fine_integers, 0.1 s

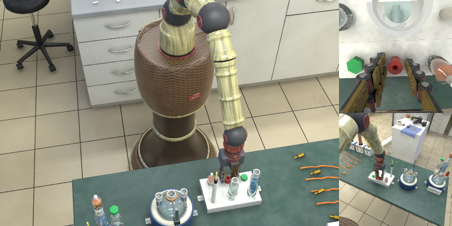R 645 -103 58, -1 0 -100, -30 -95 0, 34. Camera 1405 -765 1568, -59 31 -75, 48 88 -1
64509,-10325,5845,-31036,4821,180,3354

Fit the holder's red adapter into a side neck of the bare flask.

64524,-10316,5516,-31035,4821,114,3351
